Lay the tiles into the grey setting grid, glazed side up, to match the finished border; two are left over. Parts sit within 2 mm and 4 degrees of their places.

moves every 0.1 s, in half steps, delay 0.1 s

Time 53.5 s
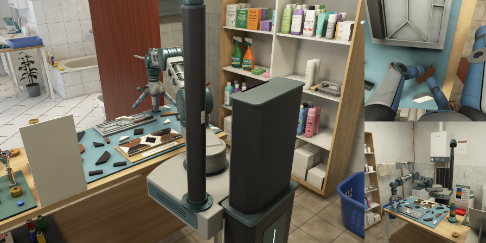C525 R458659635500600500507500600012t500484658i621500641m500516657r379500641e484576571

R487466494500492500500
R474464484499484502500
R452466471499472502500
R434472458499460502500
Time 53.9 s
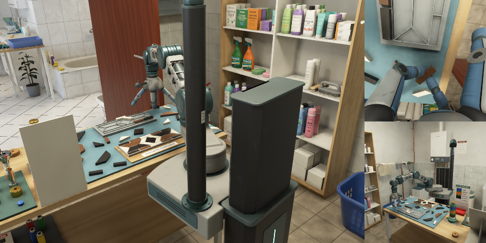C525 R456652634500600500501500600012t500485657i617500644m500516657r380500641e483573569

R413484446500448503500e470482474
R404494439500440503500e467490474
R413500443499444502500
R424502451499452502500
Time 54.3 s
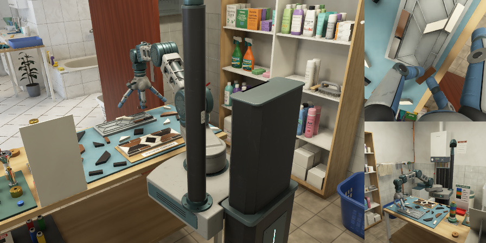C525 R439648623498600500466500594012t500485657i617500644m500516657r380500641e477569563

R446514466499466502500
R468524480499480502500
R486520492499492502500
R495508497
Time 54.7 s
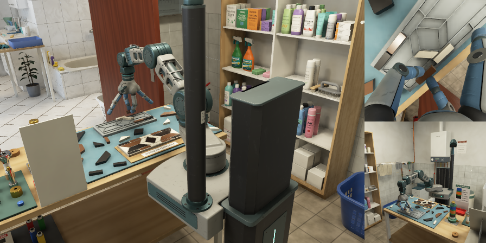C525 R427651615498600499442500582012t500485657i617500644m500516657r380500641e471570560

hold
hold
hold
R500506500
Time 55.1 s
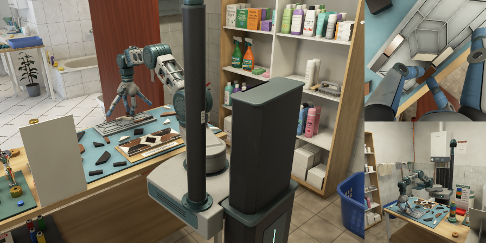C525 R426652615497600498441500581012t500485657i617500644m500516657r380500641e471571561

R500512500
R500514500
R500512500
R500508500
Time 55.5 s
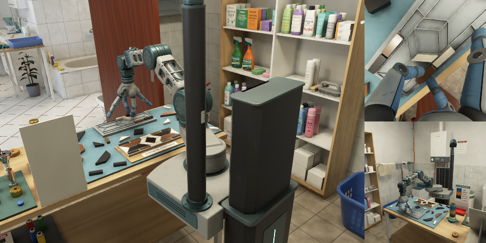C525 R426654615497600498441500581012t500485657i617500644m500516657r380500641e471571561

R502506501m500498500r501500501
hold
hold
R502500501
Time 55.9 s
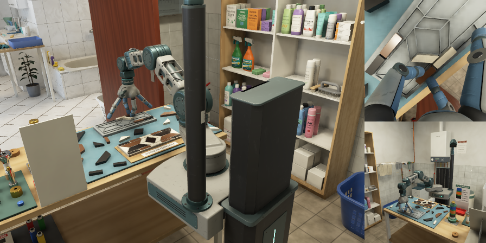C525 R426656615497600498441500581012t500485657i617500644m500516658r380500642e471572561

Rt500503499m500496498
hold
hold
Rt500501499m500498499
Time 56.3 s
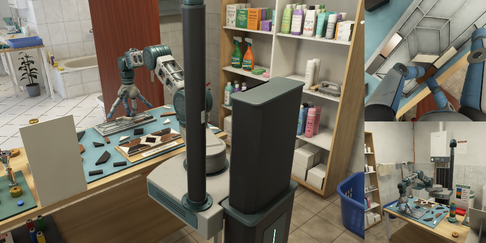C525 R426656615497600498441500581012t500485657i617500644m500516658r381500642e471572561

Rt500499500m500500501
Rt500498500m500502500
Rt500496500m500504500
Rt500496500
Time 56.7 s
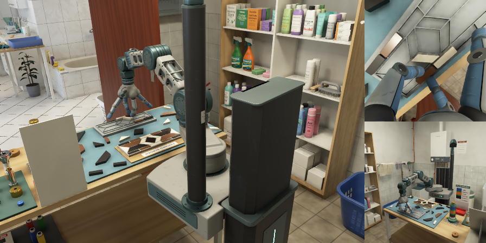C525 R426656615497600498441500581014t500484657i617500644m500517659r381500642e471572561

Ri502500498m500503500r499500499
Rt500499500i505500496r497500497
Ri506500495m500500499r496500497
R501492498i505500496
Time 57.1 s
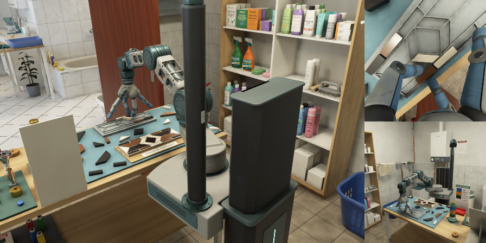C525 R426656615497600498441500581021t500480657i618500643m500520658r380500642e471572561

R501480498r498500498
R507470497500498500500t500493500i502500498m500507500
R516466494500494500500r499500499
R539474486500486500500t500495500m500505500
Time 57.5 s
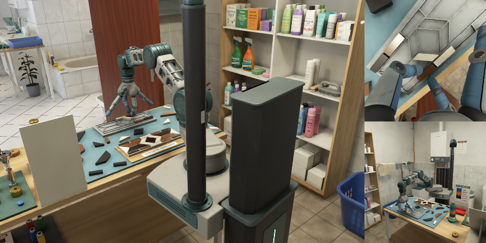C525 R427652615497600498441500581023t500479657i623500639m500521657r377500639e472570560

R564486479501476498500m500502500
R587496471501468498500
R604498464500462497500
R615498459500458497500
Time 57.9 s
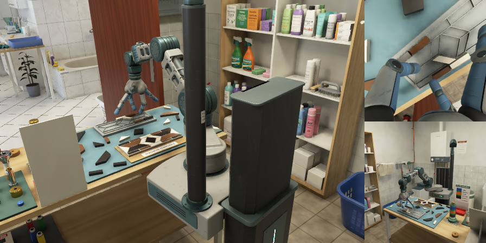C525 R439649611498600499429499570033t500474657i624500638m500526657r376500639e481561556

R619500457501458498500
R609508460501462498500
R596520465500466497500
R570530474500472497500
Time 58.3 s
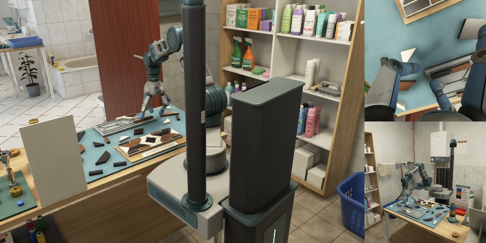C525 R464649603499600500411499546034t500474657i624500638m500526657r376500639e499551549

R547532482498482499500
R527526490500492500500e519506501
hold
R503502500500500500500
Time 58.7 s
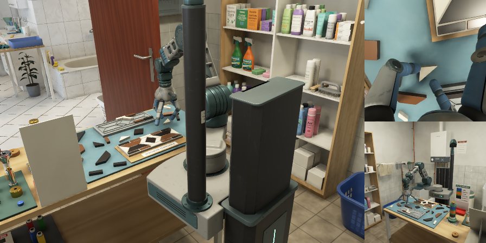C525 R475655599500600500405500533034t500474657i624500638m500526657r376500639e506550547

hold
hold
R499508502
R499518502m500499500
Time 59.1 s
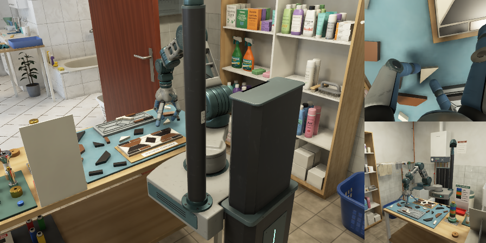C525 R475656599500600500405500532034t500474657i624500638m500526657r376500639e506550547

R500520500t500502499i497500502m500496499r501500501
R501514498t500505500i501500500m500495500r499500499
R500508500
Rt500504500m500496500r499500499
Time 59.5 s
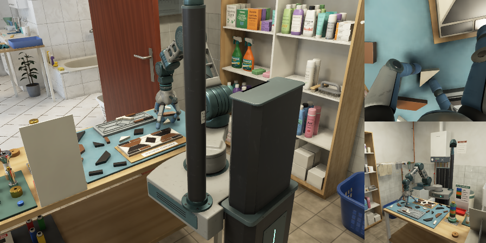C525 R475659599500600500405500532029t500476657i623500639m500523657r377500639e505552548

R500500500t500505500m500495500
Rt500501500m500499500
Rt500501499i498500502m500497498r502500502
Ri497500503r503500503
R500498500t500504499i496500503m500495498r504500503
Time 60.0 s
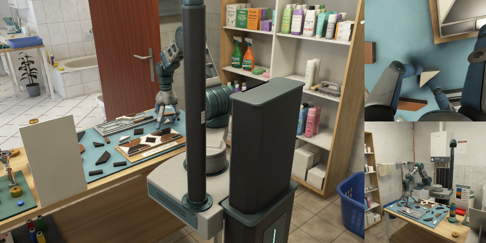C525 R475659599500600500405500533023t500479658i624500638m500521658r376500638e505552549

R500492500i497500503
R500482500i497500503r503500502
R497472500500498500500t500503499i495500504r504500504
R487466498500494500500i498500502r503500503
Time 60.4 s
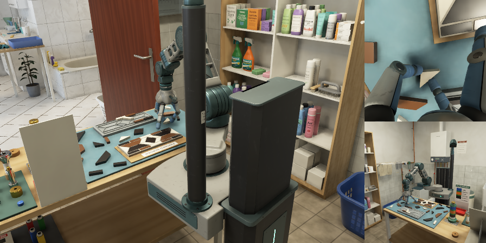C525 R475658599500600500405500533022t500480658i620500642m500521658r380500642e506551548

R470464494498490499500
R445468488498482499500i499500500r500500499
R421474480500472500500i501500499r498500498
R396484477500464500500i499500500
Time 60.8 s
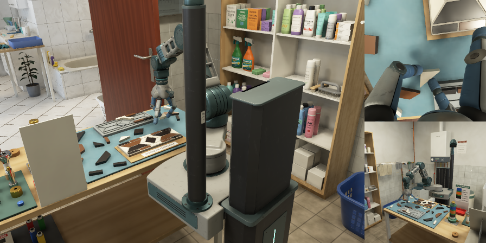C525 R469651597500600499403500525022t500480658i618500644m500521658r383500644e503549545

R381494474498458499500i498500501
R375502472497456500500
R375502472499456502500
R376500471499456502500
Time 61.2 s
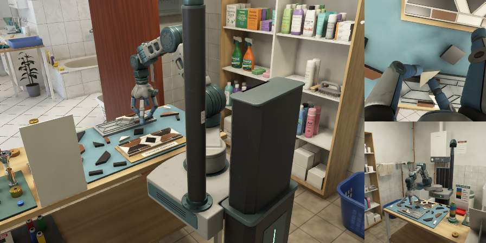C525 R445649592501600498400501496022t500480658i616500645m500521658r381500643e490552545

R375500472498456499500
R374500474498456499500
R377500473499458502500
R391500474499462502500
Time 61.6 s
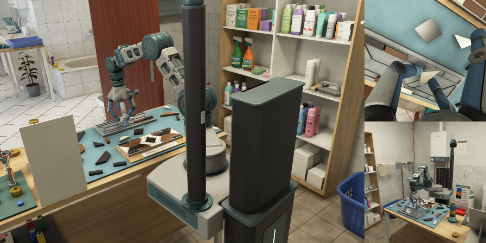C525 R419649585502600497407501464022t500480658i615500645m500521658r381500643e471559545

R412504479500468500500
R439516486500478500500
R461524492502486501500e473530500
R482518497
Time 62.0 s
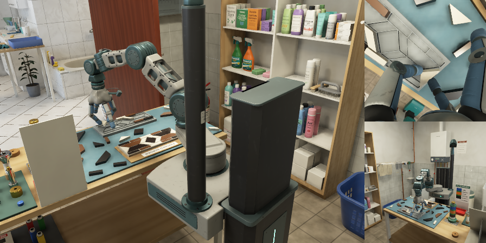C525 R400650580503600497418501443022t500480658i615500645m500521658r381500643e456567544

hold
R500500500
hold
hold
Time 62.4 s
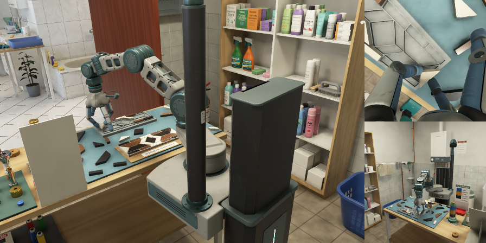C525 R397652580502600498419500441022t500480658i615500645m500521658r381500643e455569544

R500506500
R500512500499502502500
R500512500
R502510501
R500508500
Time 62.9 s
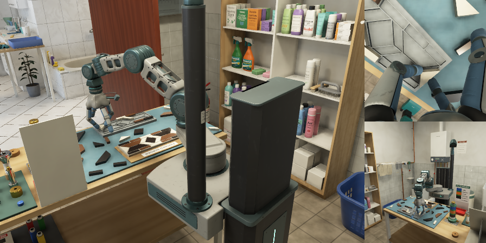C525 R397654580502600497419500442022t500480658i615500645m500521658r381500643e455570545

hold
R500502500
R499502502
hold
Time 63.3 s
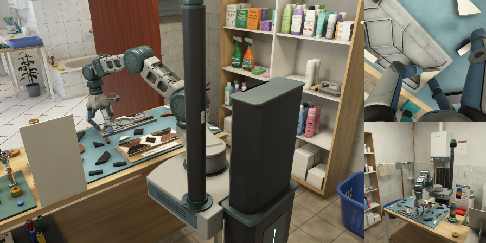C525 R397655580501600497419500442022t500480658i615500645m500521658r381500643e455570545

hold
hold
Rt500501499m500498499
Rt500499500m500499500
Rt500498500m500502500
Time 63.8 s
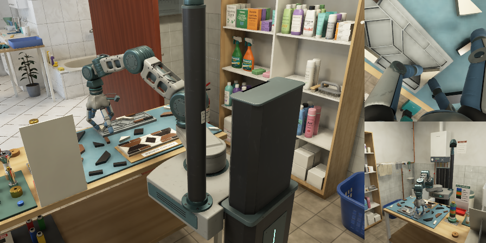C525 R397655580502600497419500442022t500480657i615500645m500521658r381500643e455570545

Rt500496500m500504500
Rt500495500
hold
Rt500497501
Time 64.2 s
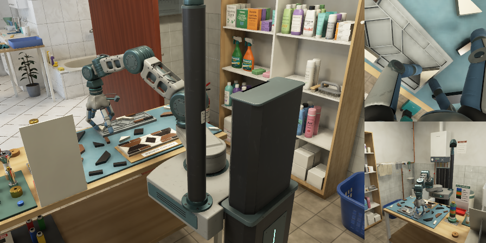C525 R397655580501600497419500442029t500477657i615500645m500525658r381500643e455570545

hold
R500494500t500498501
R500480500
R495470497t500502500i508500493m500496499r495500495
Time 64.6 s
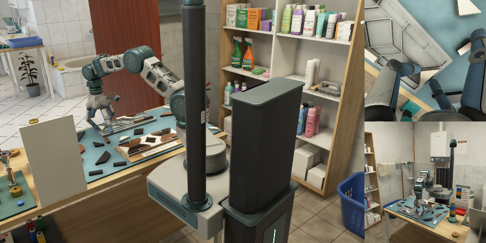C525 R397655580502600497419500442032t500474658i615500645m500526658r381500643e455570545

R484466491500498500500t500503499i505500496m500495498r497500497
R468476482501496498500t500502499i507500495m500497499r496500496
R448490470502494501500t500502499i502500499m500497499r501500500
R429498459503490502500i502500498m500499500r499500499
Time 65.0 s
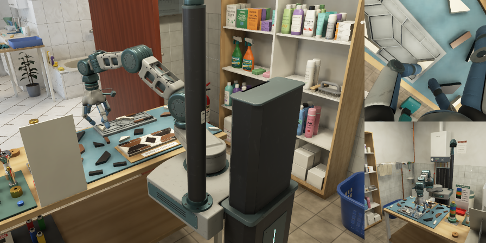C525 R393649578502600498420500440026t500476657i622500640m500522657r377500639e453569543

R413500450503490502500i498500502m500499500r502500502
R405500444503490502500t500501500i496500503m500499500r502500502
R400502444505488503500i495500504r504500504
R408508449505488503500t500501500i495500504r505500504
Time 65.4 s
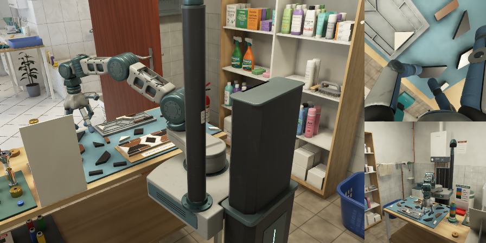C525 R374649567500600500425500434024t500478657i620500642m500521656r379500641e441574537

R421522456505490503500t500501501i505500496m500501501r496500497
R440530467t500501500i504500497m500499500r497500497
R460532477500496503500i501500499m500498500r499500499
R479526488i502500498m500500501r497500497
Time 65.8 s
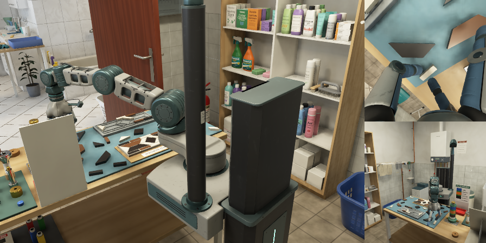C525 R359653558499600502429500430022t500479657i622500640m500520657r379500640e427584528

R492512497502498501500t500500501m500501501
Ri503500497
R500500500r499500499
hold
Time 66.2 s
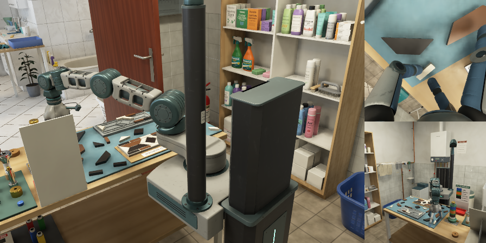C525 R357656557498600502430500429022t500479658i623500638m500520658r376500638e425587527

hold
hold
R500508500
R501516498t500502499m500498499
R501518498t500501500m500499500
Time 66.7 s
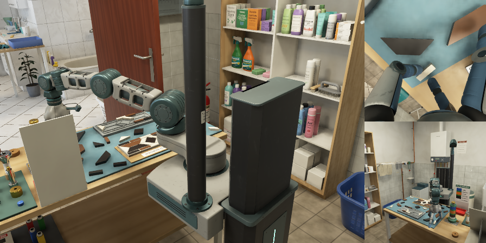C525 R358657557498600502430500429022t500479658i624500638m500520658r376500638e425587527

R500512500t500506500m500495500
R500508500t500505500
Rt500506500m500495500
Rt500506500m500495500
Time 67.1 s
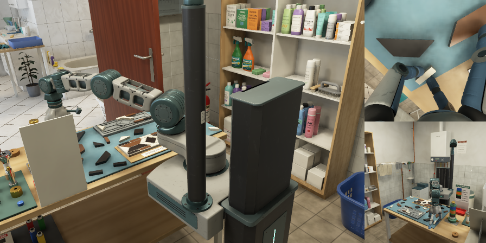C525 R358660557498600502430500429013t500484658i624500638m500517658r376500638e425588527

Rt500502498i499500502m500497498r501500501
Ri498500502r503500503
Rt500501498i495500504r504500504
R500496500i495500505r505500504
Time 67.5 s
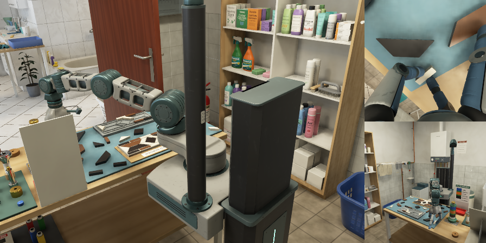C525 R358660557498600502430500429012t500485657i623500639m500516657r378500640e425588527

R500492500i495500504r504500503
R500482500
R502474501500502500500r502500502
R512466504500508500500
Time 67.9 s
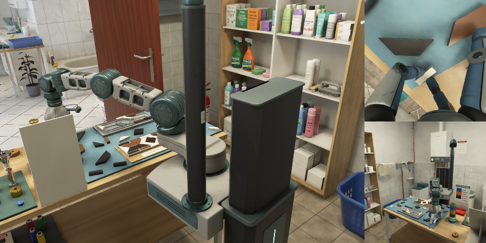C525 R357657557498600502430500429012t500485657i617500644m500516657r382500643e425587527

R526464511500518500500e526472511
R550466523500534500500i499500501r500500499
R573472532498550499500r498500498
R594482540498566499500r499500499
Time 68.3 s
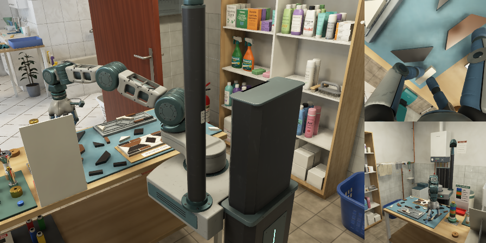C525 R365650560498600503418500443012t500485657i616500645m500516657r383500644e431581529

R610492546497574500500r501500501
R616498551497578500500
R616500551496580499500
R614500547497580498500
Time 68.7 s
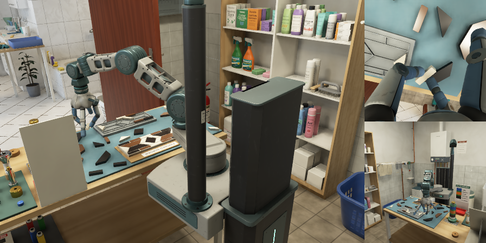C525 R388649571499600503400499494012t500485657i616500645m500516657r383500644e448568536

R616500548498580499500
R616498551497580500500
R613498548497578500500
R599500544498570499500
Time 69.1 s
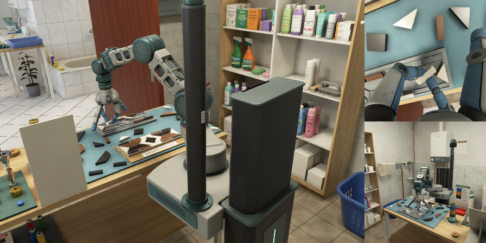C525 R412649581500600501414499551012t500485657i616500645m500516657r384500645e465559542

R582504534498558499500e554488514
R559514525498540499500
R537524517500524500500
R515520506500512500500
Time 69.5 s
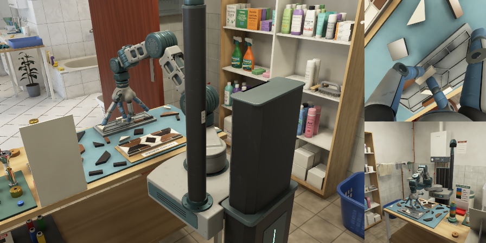C525 R427651588500600500439500579012t500485657i616500645m500516657r384500645e477556545

R504508501
hold
hold
hold
R500504500
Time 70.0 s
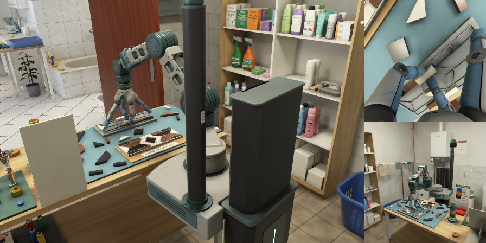C525 R429652589500600500442500581012t500485657i616500645m500516657r384500645e478556546

R500510500
R498512499
R498510499
R500508500
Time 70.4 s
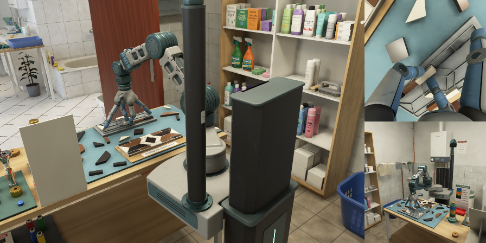C525 R429654589500600500441500581012t500485657i616500645m500516657r384500645e477557546

R500506500
R502502501
R502500501
hold
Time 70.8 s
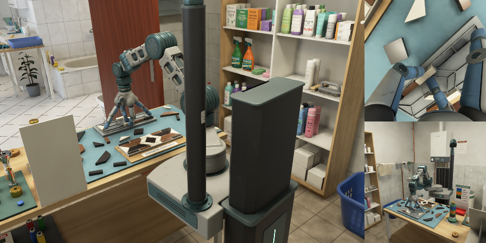C525 R428655588500600500441500581012t500485657i616500645m500516657r384500645e477557546

hold
hold
Rt500501500m500499500
Rt500501500m500500501
Rt500498500m500502500
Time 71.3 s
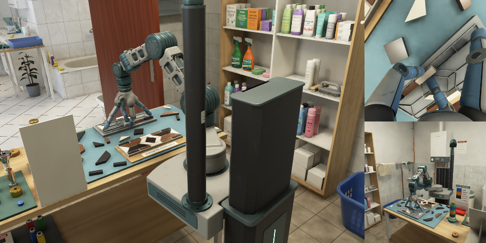C525 R429655589500600500441500581012t500485658i616500645m500516657r384500645e477557546

Rt500497500m500503500
hold
Rt500497500i502500498r498500498
Ri505500496m500501500r495500496
Ri506500495r494500495
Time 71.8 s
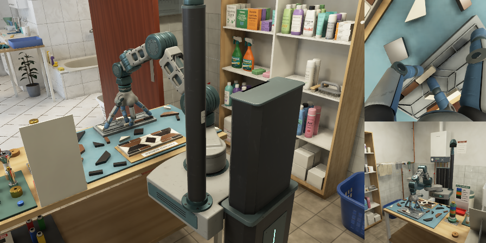C525 R429655589500600500441500581018t500481658i616500645m500519657r384500644e477557546

R500492500i506500495m500501500r495500496
R500480500r497500497
R507470497500498500500t500499500m500502500r498500498
R520468497500494500500m500501500
